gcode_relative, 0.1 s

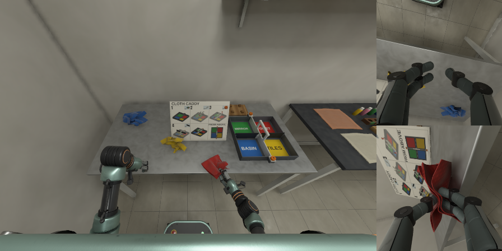R 429 -200 841, 90 34 -29, -27 -10 -96, 0, tips 0 -8 145, 12 7 147, -12 8 146. L 385 247 987, 21 0 -98, -17 98 -4, 20, tips 0 19 146, 12 -18 146, -12 -18 146. Base. Head 0 49. Camera 130 0 1610, 66 0 -75, 0 -100 0

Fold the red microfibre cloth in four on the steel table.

T1 G91 G1 X-1.8 Y-1.0 Z-2.0 A-0.1 B-0.9 C0.0 S0.0
